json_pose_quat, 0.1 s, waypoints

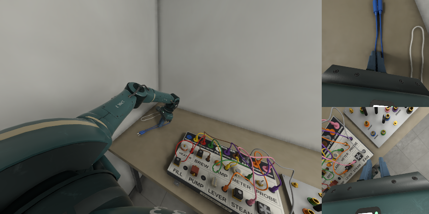R 350 -229 187, 24 -10 -97, -40 -92 -1, 22. L 511 413 15, -36 22 -91, 51 86 0, 2. Base. Head 40 34. Camera 97 57 540, 63 53 -56, 64 -76 0
{"right": {"position": [0.350, -0.229, 0.187], "rotation": [0.024, 0.971, -0.202, 0.129], "gripper": 0.022}, "left": {"position": [0.511, 0.413, 0.015], "rotation": [0.210, -0.259, -0.941, -0.059], "gripper": 0.002}, "base": [0.000, 0.000, 0.000], "head": [0.700, 0.600]}

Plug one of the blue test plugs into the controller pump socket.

{"right": {"position": [0.351, -0.229, 0.186]}, "left": {"rotation": [0.213, -0.263, -0.939, -0.060], "gripper": 0.000}, "head": [0.697, 0.600]}
